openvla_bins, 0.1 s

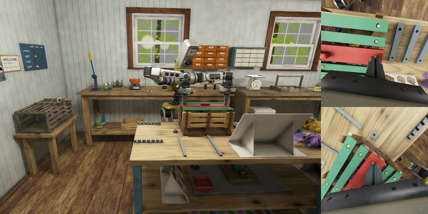R 192 -35 1379, -1 96 28, -80 -18 57, 3. L 522 -36 1394, -2 96 28, 100 4 -7, 3. Base. Camera 1403, 1 -96 -28

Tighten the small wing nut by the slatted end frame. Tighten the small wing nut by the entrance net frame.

128 128 127 127 169 139 3 128 128 128 128 128 128 1 128 128 128
